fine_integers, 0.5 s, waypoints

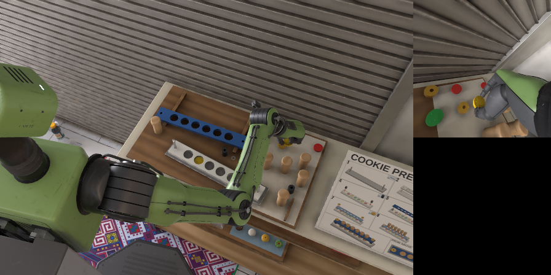R 528 -487 81, 1 -2 -100, 46 -89 2, 16, tips 15 25 124, 15 68 126, 7 44 67, -10 41 60. Base. Camera -185 -423 1210, 50 16 -85, 24 -97 -4
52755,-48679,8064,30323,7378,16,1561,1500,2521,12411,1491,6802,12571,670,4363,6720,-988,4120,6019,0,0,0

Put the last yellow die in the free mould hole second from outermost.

46416,-39908,12237,29954,8717,-155,68,1518,3132,12280,1565,6161,12448,664,4362,6703,-987,4128,6013,0,0,1
